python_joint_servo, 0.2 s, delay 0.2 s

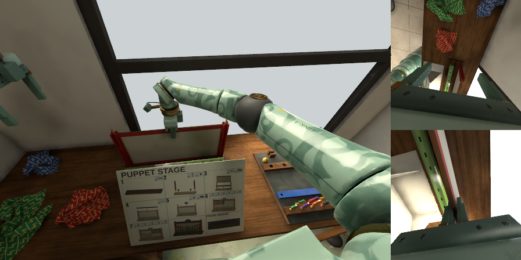R joints 80 7 -84 50 -134 103 -68, 568 -75 224, 0 0 -100, 98 -18 0, 7. L joints 118 32 -116 58 151 -113 -42, 566 306 450, 0 1 -100, 98 -18 0, 110. Torso joints 485. Base. Camera 105 -25 687, 69 -22 -69, -31 -95 0
right.servo_j([1.392, 0.121, -1.474, 0.880, -2.341, 1.797, -1.190])
right.gripper.move(0.007)
left.servo_j([2.054, 0.560, -2.019, 1.015, 2.630, -1.972, -0.729])
left.gripper.move(0.110)
torso.move(0.485)
base.move(0.000, 0.000, 0.000)

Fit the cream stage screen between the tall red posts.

right.servo_j([1.403, 0.127, -1.436, 0.899, -2.383, 1.851, -1.209])
right.gripper.move(0.000)
left.servo_j([2.054, 0.560, -2.019, 1.016, 2.629, -1.971, -0.729])
